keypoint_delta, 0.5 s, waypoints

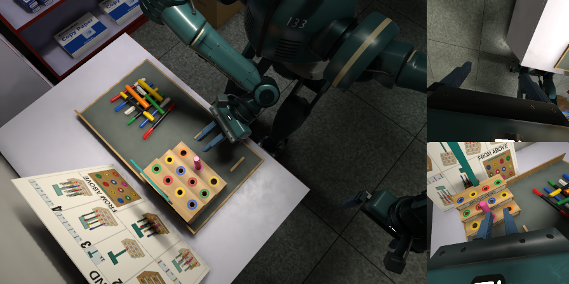R -39 695 255, -72 56 -41, -49 0 87, 24. L 329 636 44, 0 100 0, -72 0 69, 110. Base. Camera 824, -2 94 35, 100 2 0

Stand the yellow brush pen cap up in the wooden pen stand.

R459472446495553656573553660 L500500500 B500500500
